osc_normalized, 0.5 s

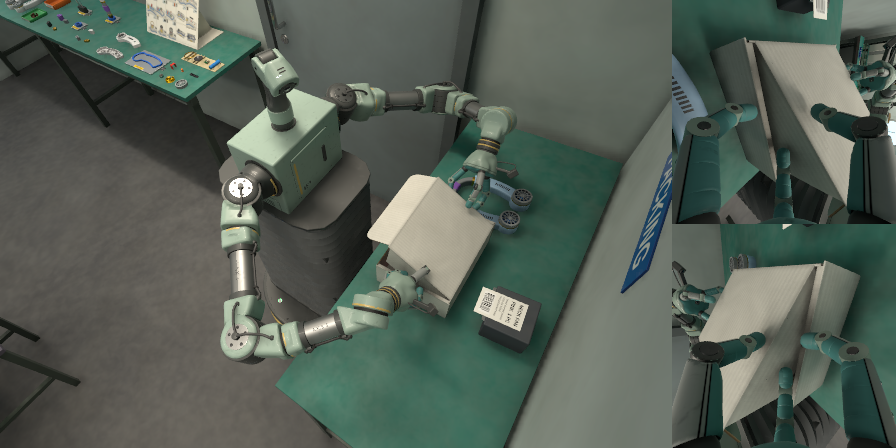R 505 -112 128, 5 79 -61, -39 -55 -74, 48, tips 0 -32 146, 26 15 146, -27 18 146. L 503 179 127, 6 -79 -62, 40 -55 74, 68, tips 0 43 147, 37 -22 147, -35 -22 146. Base. Camera 689 -555 1038, -41 42 -81, 81 58 -10

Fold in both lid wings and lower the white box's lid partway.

[0.002, -0.037, -0.005, 0.000, 0.000, 0.000, 0.28, 0.000, 0.000, 0.000, 0.000, 0.000, 0.000, 0.000, 0.000, 0.000, -0.024, 0.144, 0.389, 0.083, 0.043, 0.126, -0.37, 0.000, 0.060, 0.000, 0.054, -0.027, 0.000, -0.067, -0.050, 0.003, 0.000, 0.000, 0.000]
